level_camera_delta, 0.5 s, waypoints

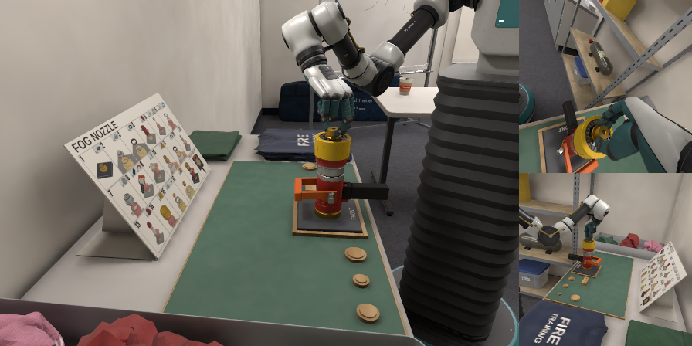R 162 241 762, 0 100 0, 57 0 -82, 22, tips 15 29 125, 24 65 126, 7 65 126, -10 40 66, -22 39 60. Base. Camera 490, -1 42 91, 100 2 0

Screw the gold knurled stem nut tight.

R501500499500520500480t503530488i498485494m499485493r500500495l501501497 B500500500
